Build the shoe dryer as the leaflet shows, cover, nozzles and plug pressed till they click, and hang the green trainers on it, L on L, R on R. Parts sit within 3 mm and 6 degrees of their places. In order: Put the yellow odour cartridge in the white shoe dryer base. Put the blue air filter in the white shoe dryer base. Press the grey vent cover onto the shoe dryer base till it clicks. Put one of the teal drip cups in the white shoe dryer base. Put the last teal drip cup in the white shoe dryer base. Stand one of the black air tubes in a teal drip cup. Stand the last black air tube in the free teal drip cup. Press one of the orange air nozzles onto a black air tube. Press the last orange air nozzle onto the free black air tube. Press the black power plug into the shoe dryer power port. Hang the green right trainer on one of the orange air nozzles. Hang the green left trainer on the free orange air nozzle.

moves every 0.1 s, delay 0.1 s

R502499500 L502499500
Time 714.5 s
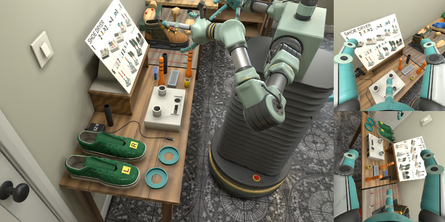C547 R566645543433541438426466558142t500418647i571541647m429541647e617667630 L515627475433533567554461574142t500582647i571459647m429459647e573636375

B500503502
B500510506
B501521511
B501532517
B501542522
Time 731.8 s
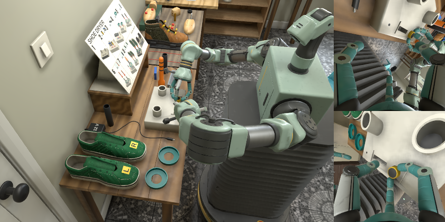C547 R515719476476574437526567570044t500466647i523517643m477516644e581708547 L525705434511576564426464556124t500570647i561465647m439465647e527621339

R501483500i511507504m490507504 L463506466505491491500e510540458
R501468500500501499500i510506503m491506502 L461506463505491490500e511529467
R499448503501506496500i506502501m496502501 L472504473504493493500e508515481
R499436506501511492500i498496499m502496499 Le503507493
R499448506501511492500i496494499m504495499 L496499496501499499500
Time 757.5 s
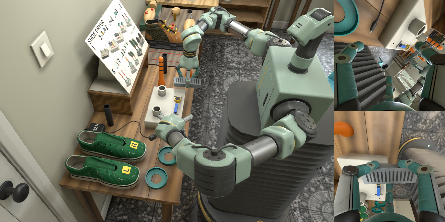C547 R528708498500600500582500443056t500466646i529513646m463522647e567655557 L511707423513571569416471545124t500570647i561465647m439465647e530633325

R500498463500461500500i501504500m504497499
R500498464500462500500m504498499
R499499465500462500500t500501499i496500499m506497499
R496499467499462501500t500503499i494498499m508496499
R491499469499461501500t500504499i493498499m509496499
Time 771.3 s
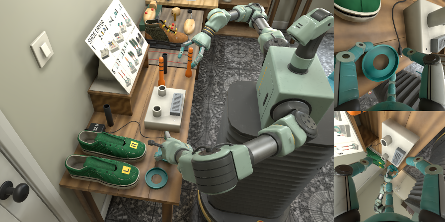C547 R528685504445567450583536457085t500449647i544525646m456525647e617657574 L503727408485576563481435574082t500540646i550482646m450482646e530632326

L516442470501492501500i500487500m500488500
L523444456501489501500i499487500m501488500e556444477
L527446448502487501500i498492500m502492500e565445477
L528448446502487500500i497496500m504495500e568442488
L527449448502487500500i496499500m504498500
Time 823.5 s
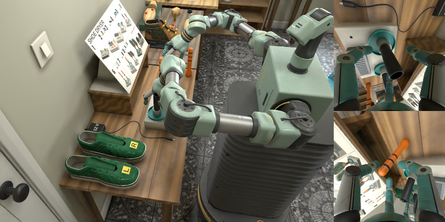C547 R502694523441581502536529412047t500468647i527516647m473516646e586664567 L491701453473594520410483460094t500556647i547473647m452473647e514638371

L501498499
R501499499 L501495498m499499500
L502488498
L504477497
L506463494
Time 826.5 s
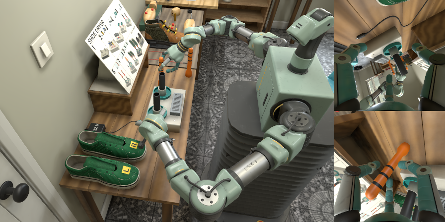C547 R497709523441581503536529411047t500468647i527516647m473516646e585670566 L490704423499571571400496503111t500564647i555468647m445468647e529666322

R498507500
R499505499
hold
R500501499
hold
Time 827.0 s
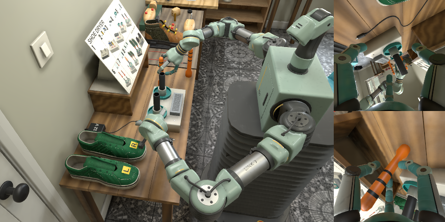C547 R496712523441581503536529411047t500468647i527516647m473516646e585673565 L490704423499571571400496503111t500564647i555468647m445468647e529666322

hold
hold
Rt500505500i496498500m503498500
Rt500513500i489494500m510494500
Rt500513500i489494500m510494500
R501499499500499500500t500506500i490495500m510494500
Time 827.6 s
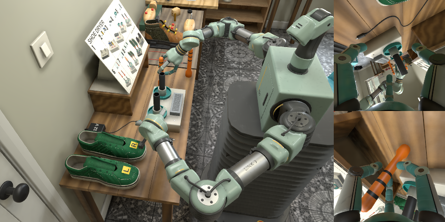C547 R496712523441581503536529411033t500476647i522512647m478513647e585673565 L490704423499571571400496503111t500564647i555468647m445468647e529666322

Rt500505500m505497500
Rt500505498i495497498m504498498
Rt500512495i487493493m513494493
R501498500t500517491i480489487m520489487
R501493500t500514493i483490489m517490490
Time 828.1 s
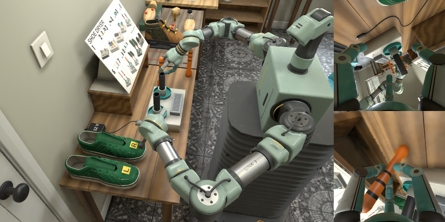C547 R496712523441581503536529412022t500482647i516510647m482510647e585673565 L490704423499571571400496503111t500564647i555468647m445468647e529666322

R501485500t500513494
R501467499500500500500t500515492i484491490m518488489e492482499
R501449497500500499500t500516492i482490490m520487488 Le498496502
R501434492501499498500
R501427487501498496500i482490489m520486487
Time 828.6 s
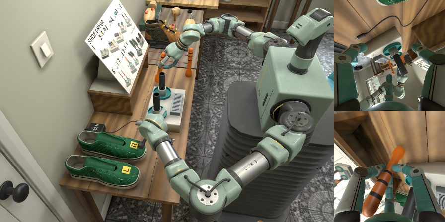C547 R496702522442581503536529412019t500483646i514508645m484510646e584668565 L490704423499571571400496503111t500564647i555468647m445468647e529666322

R500424484501497496500
R500423483500497495500i483491489m519486488
R500423481500497495500
R500426479500496495500
R500436470501496495500
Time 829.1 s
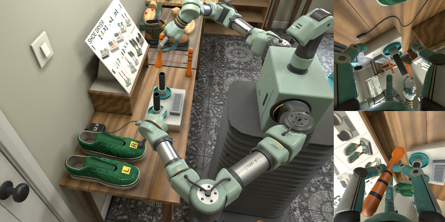C547 R495671516447585501542527413018t500483646i514508645m483510646e574651561 L490704423499571571400496503111t500564647i555468647m445468647e529665322

R500450460501496495500i484492490
R499468445501497495500
R498484434500497495500
R498493426500497495500
R498497424500497495500
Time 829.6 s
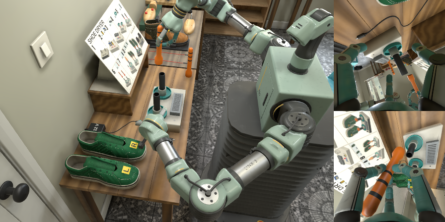C547 R494656497453588499548524416018t500483646i513508645m483510646e561635549 L490704423499571571400496503111t500564647i555468647m445468647e529665322

R498498423500496495500
R498499423500496495500
R498499423499496496500
R499501428499497496500i484492491m518486488
R500507446
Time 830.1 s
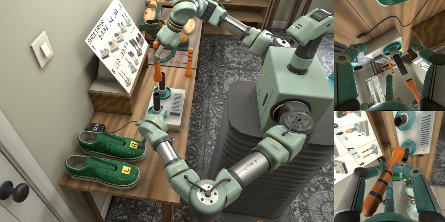C547 R492656465460591497554520418018t500483646i513508645m483510646e545629528 L490704422499570571400496503111t500564647i555468647m445468647e529665322

R501513467500499498500
R501513487
R501510497
hold
hold
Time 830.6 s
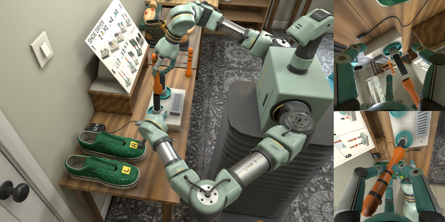C547 R492660454462592496555519419018t500483646i513508645m483509646e539630517 L490704422499570571400496503111t500564647i555468647m445468647e529665322

hold
R501499500
hold
Rt499516492m519485488
hold
hold
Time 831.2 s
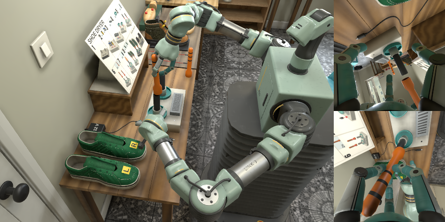C547 R492661453462592496555519419018t500483646i513508645m483509646e539631517 L490704422499570571400496503111t500564647i555468647m445468647e529665322

hold
R502499501
R502499503
Rt499516492i486492492
hold
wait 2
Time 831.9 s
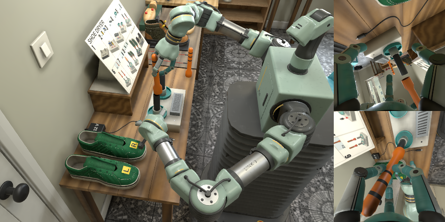C547 R492661454462592496555519419018t500483646i513508645m483509646e539631517 L490704422499570571400496503111t500564647i555468647m445468647e529665322

R502501501500500502500
R502505501501500504500
R502508501501500505500
R501509501501500504500
R501509501
R501509501
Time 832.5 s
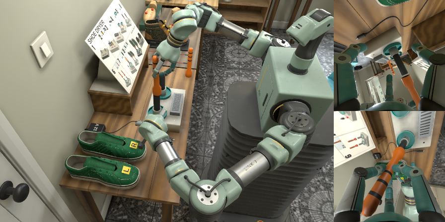C547 R492663454458591497554522419018t500483646i513508645m483509646e539633518 L490704422499570571400496503111t500564647i555468647m445468647e529665322

R502508501t499516492i487492493
R502507501t499516492
Rt499516492
Rt499516492i487493493
Rt499516492i488493493
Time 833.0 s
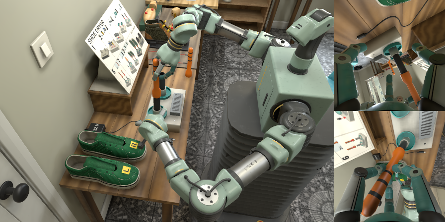C547 R492666454457590497554523419018t500483646i513508645m483509646e539635519 L490704422499570571400496503111t500564647i555468647m445468647e529665322

Rt499516492
Rt499516492
Rt499516492i489493494
R501501500t499516492
R501502500t499516492
R501504500t498516492
R501507501t498516492
R501509501t498516492
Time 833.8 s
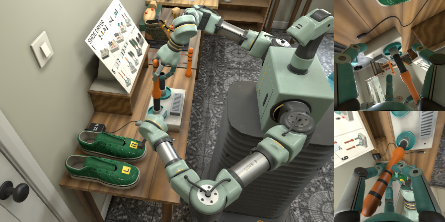C547 R492667454457590497554523419018t500483646i513508645m483509646e539635519 L490704422499570571400496503111t500564647i555468647m445468647e529665322

R501510501t498516492
R501510501t498516492
R501512501t498516492i490493495
R501513502t498516492
R501511502t498516491m520486487
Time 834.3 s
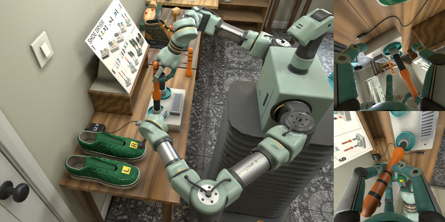C547 R492670454457590497554523419018t500483646i513508645m482509646e538638519 L490704422499570571400496503111t500564647i555468647m445468647e529665322

R501509501t498516491
R501509501501500499500t498517492
R500507501t498520490i488493493m524484484
R500504502i479488485m525488485
R501502502m526488485
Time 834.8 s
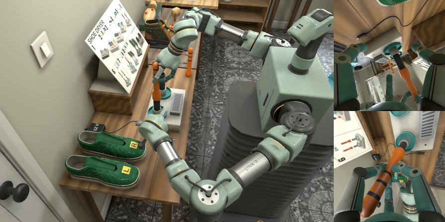C547 R492671454456590497554524419018t500482646i513507645m482508645e538638519 L490704422499570571400496503111t500564647i555468647m445468647e529665322

R501499502
R501498501
hold
hold
Rm524486485
hold
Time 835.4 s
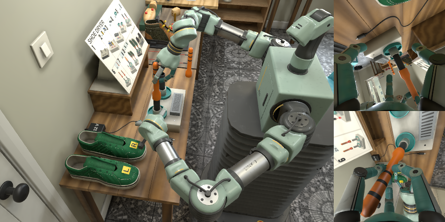C547 R492670454457590497554523419018t500483646i513508645m483509646e538637519 L490704422499570571400496503111t500564647i555468647m445468647e529665322

hold
Rt500510496i489494494m513493494
Rt500501500i500500501m501500500
Rt500499500i501501500m499501500
Rt500498500i503502500m498501500
R501500501t500497499i503502499m498501499
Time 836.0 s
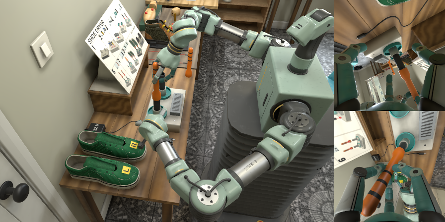C547 R492670454457590498554523419021t500481647i514508646m481510646e538637519 L490704422499570571400496503111t500564647i555468647m445468647e529665322

Rt500491500i509505500m494504500
Rt500489500i511506501m491506500
Ri510505502m494504501
Ri506503501
Rt500498500
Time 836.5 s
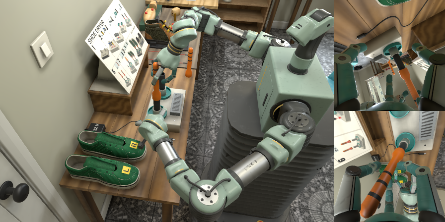C547 R492670454457590498554523419044t500470646i525515646m473515646e538637519 L490704422499570571400496503111t500564647i555468647m445468647e529665322

hold
Ri501501500
R502497501
R503494501
R505485501
R507474501
R510457501
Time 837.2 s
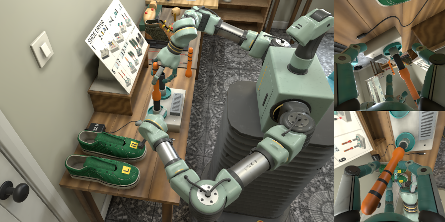C547 R492669454457590498554523419047t500468646i527516647m473515647e539636519 L490704422499570571400496503111t500564647i555468647m445468647e529665322

R513439501e509462493
R515431505500501501500
R515434510499502501500
R518456524499503501500
R523487542499504500500
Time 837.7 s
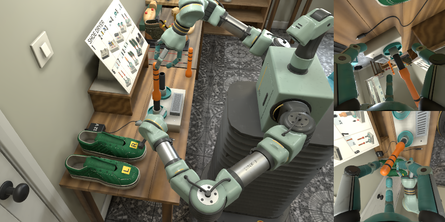C547 R497647455457590498553524419047t500468646i527516647m473515647e543622517 L490704422499570571400496503111t500564647i555468647m445468647e529664322

R528514557500504500500
R532530566500505500500
R534534568500505501500
R535535568499504501500
R535535567499504501500
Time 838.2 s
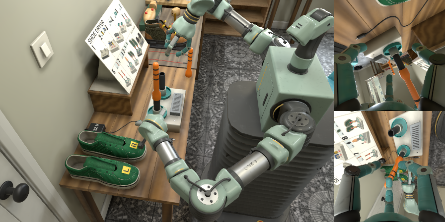C547 R507650476456590500548524416047t500468646i527516647m473515647e553625537 L490704423499570571400496503111t500564647i555468647m445468647e529664322

R534536568500504500500
R534535568500505500500
R534535568500505500500
R534535567500505501500
R534535567500504501500
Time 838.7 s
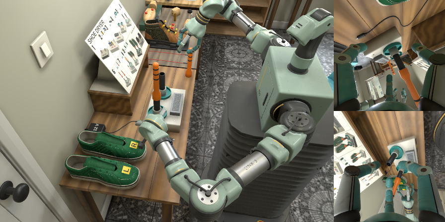C547 R521665503455589501543523413047t500468646i527516647m473515647e575640561 L490704423499570571400496503111t500564647i555468647m445468647e529664322

R534535567500504501500
R534535567500504500500
R534535565500505500500
R532536563500505501500
R524535551
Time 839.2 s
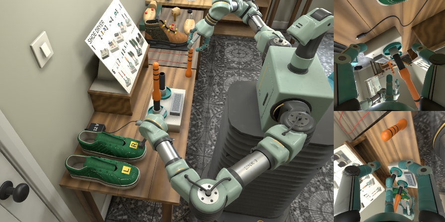C547 R535680531454589504537523410047t500468646i527516647m473515647e610652573 L490704423499571571400496503111t500564647i555468647m445468647e529665322

R513534533500502501500
R504528516
R499519505
R498510501
hold
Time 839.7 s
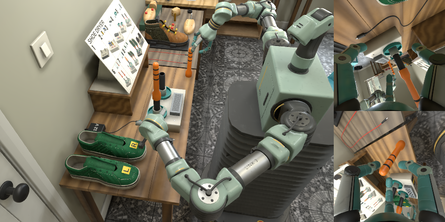C547 R541693545453588505534523409047t500468646i527516647m473515647e630654573 L490704423499571571400496503111t500564647i555468647m445468647e529665322

hold
hold
hold
R501499499
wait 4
R501499498
R500499497
hold
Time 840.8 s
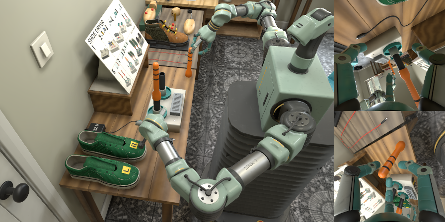C547 R541694545453588505534523409047t500468646i527516647m473515647e630654573 L490704423499571571400496503111t500564647i555468647m445468647e529665322

hold
R501498499
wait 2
R500502500
R498506500
R495514500
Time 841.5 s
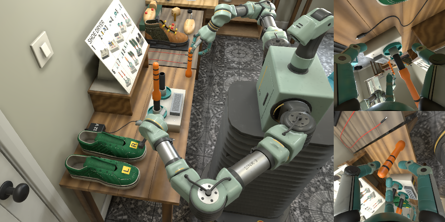C547 R540694544453588505534523409047t500468646i527516647m473515647e630654573 L490704423499571571400496503111t500564647i555468647m445468647e529665322

R493519500
R493524500500501500500
R493526500
R494526500
R495524499500500500500
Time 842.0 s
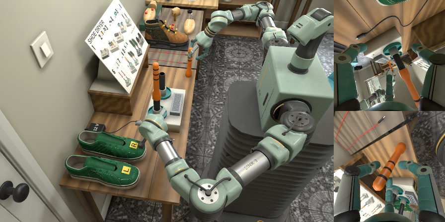C547 R538703545453588505534523409047t500468646i527516647m473515647e628655573 L490704423499571571400496503111t500564647i555468647m445468647e529665322

R496518499
R497513499
R498508500
R499505500
R500503500
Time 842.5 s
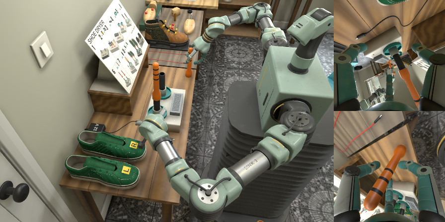C547 R536711545453588505534523409047t500468646i527516647m473515647e626657574 L490704423499571571400496503111t500564647i555468647m445468647e529665322

hold
R501500499
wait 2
R501499499t500508500i493496500m508496500
R501500499t500511500i490494500m511494500
Rt500511500i490494500m511494500
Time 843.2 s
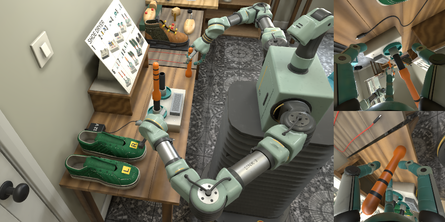C547 R535712545453588505534523409044t500470646i526515647m474515647e626657574 L490704423499571571400496503111t500564647i555468647m445468647e529665322

Rt500504500i497498499m502499499
Rt500507498i490494496m510495496
Rt500515493i480488489m520489489
Rt500523487i471483480m529483480
Rt500523487i472484480m528483480
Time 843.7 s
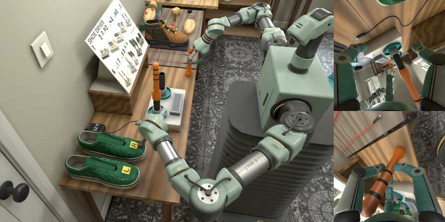C547 R535712545453588505534523409020t500481646i516509645m485509645e626657574 L490704423499571571400496503111t500564647i555468647m445468647e529665322

R500493499i472485480
R500485499m526483481
R499468498
R497452494
R491442484501499498500
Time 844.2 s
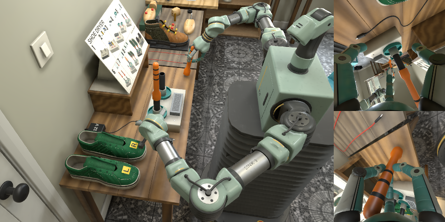C547 R535708545453588505534523409018t500482645i516508645m487509645e625656574 L490704423499571571400496503111t500564647i555468647m445468647e529665322

R485438474500499497500
R479437465500499496500e433491494 Le499500501
R476437462500500495500
R475437460500500495500
R476437460500500495500i471487480m525482481
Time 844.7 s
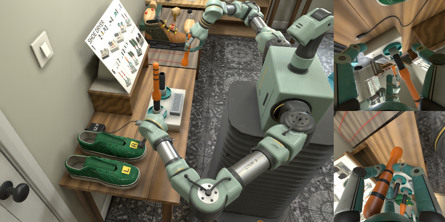C547 R529685535457590505535522409018t500482645i516508645m487509645e607654573 L490704423499571571400496503111t500564647i555468647m445468647e529664322

R476437459500499496500
R475439459500499496500
R472450455500499496500
R469462450500500496500
R465478443500500496500
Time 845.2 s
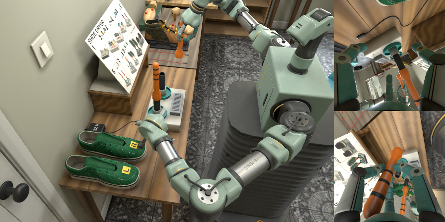C547 R518661519463593504537519409018t500482645i515508645m486509645e581639563 L490704423499571571400496503111t500564647i555468647m445468647e529664322

R462489439500500496500
R460497437500499496500
R462500440500499496500
R472507455m524481481
R484513473
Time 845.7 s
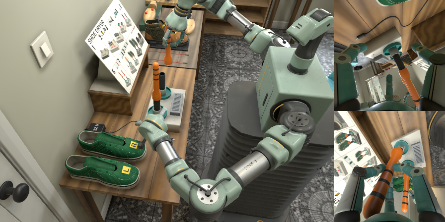C547 R503655498468595504539517409018t500482645i515508645m486509645e558630544 L490704423499571571400496503111t500564647i555468647m445468647e529664322

R494514489499500500500
R499510497
hold
hold
R501500500
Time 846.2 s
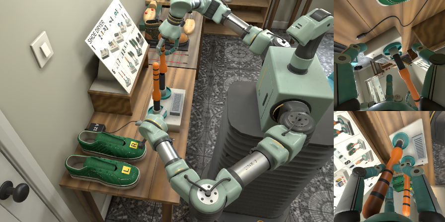C547 R497660489470595503539515409018t500482645i515508645m486508645e552632539 L490704423499570571400496503111t500564647i555468647m445468647e529664322

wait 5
R502499501
hold
hold
hold
R501501500501500501500
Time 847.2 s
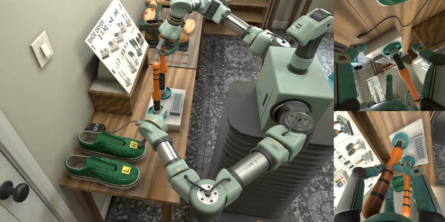C547 R497661489470595503540515409018t500482645i515508645m486508645e552632539 L490704422499570571400496503111t500564647i555468647m445468647e529664322

R501505500501500503500
R500508500502500503500
R500510500501500503500
R500510500501500502500
R501510500
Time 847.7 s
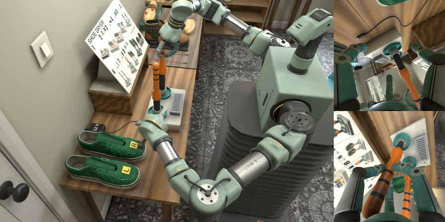C547 R497663489467594505539518410018t500482645i515508645m486508645e552634540 L490704422499570571400496503111t500564647i555468647m445468647e529664322

R501509501
R501507501
R501505501
hold
hold
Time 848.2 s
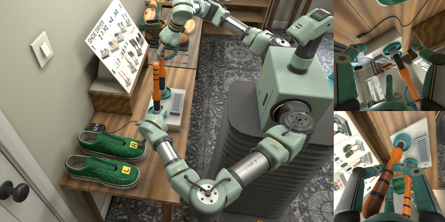C547 R497667489467594505539519410018t500482645i515508645m486508645e552637541 L490704422499570571400496503111t500564647i555468647m445468647e529664322

R501500500
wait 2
R501501500
R501503500
R501505500
R502508500
R501510500
R502510500
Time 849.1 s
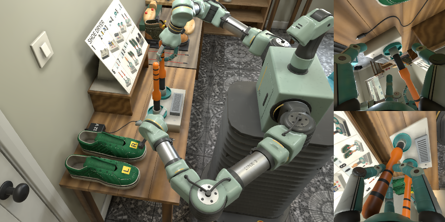C547 R497669489466594505539519410018t500482645i515508645m486508645e552638541 L490704422499570571400496503111t500564647i555468647m445468647e529664322

R501511500
R501513501
R501513501
R501510501
R501509501
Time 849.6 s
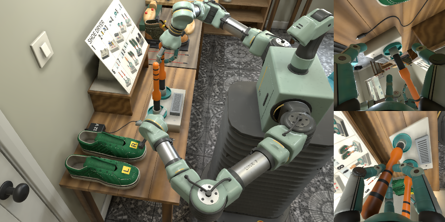C547 R497671489466594505539519410018t500482645i514508645m485507645e552640541 L490704422499570571400496503111t500564647i555468647m445468647e529664322

hold
R500506501i474485481m528485480
R500504501
R501501501
R501499501
hold
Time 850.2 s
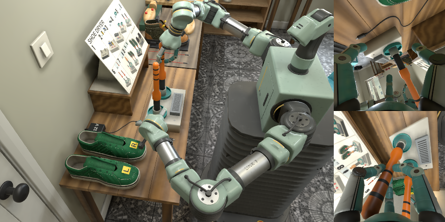C547 R497671489466594505539519410018t500482645i515508645m486508645e552640541 L490704422499570571400496503111t500564647i555468647m445468647e529664322

hold
Ri472485480
hold
hold
Rt500517492i478488486m520487487 L515500504495503494500
Rt500506497i492496496m507495496 L529501508491506486500
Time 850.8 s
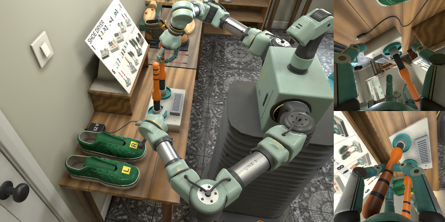C547 R497671489467594505539518410018t500482645i515508645m486508645e552640541 L490704422499570571400496503111t500564647i555468647m445468647e529664322

Rt500499500i501500500m499500500 L546502513487510478500
Rt500498500i502501500m499501500 L555504516484511473500
Rt500497500i502502500m498501500 L558507516483512471500
Rt500496500i503502500m497502500 L556510515484512473500
Rt500490501i510506501m490506501 L541517511489509480500
